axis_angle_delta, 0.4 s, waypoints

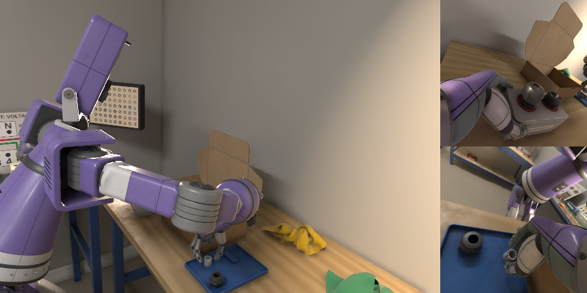R 358 -327 32, 0 0 -100, -84 54 0, 31, tips 14 24 124, 23 70 126, 6 70 125, -10 40 66. L 364 168 46, -17 -82 -54, -98 21 -1, 70, tips 15 -4 124, 24 -89 126, 6 -89 125, -10 -43 55. Base. Camera -155 -968 626, 61 74 -29, 78 -62 6

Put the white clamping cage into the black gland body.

right position: 0.0 0.0 -0.2; rotation: -0.19 -0.96 -0.21 0.1; gripper: 2.5; thumb: 0.0 0.3 0.0; index: 0.0 -0.5 0.0; middle: 0.0 -0.4 0.0; ring: 0.0 0.0 -0.1
left position: 0.0 0.0 0.0; rotation: 0.16 0.84 0.51 0.2; gripper: 5.6; thumb: 0.2 -3.2 -0.4; index: -0.1 1.5 0.0; middle: -0.1 1.6 -0.2; ring: 0.0 0.0 0.0
base: 0.0 0.0 0.0
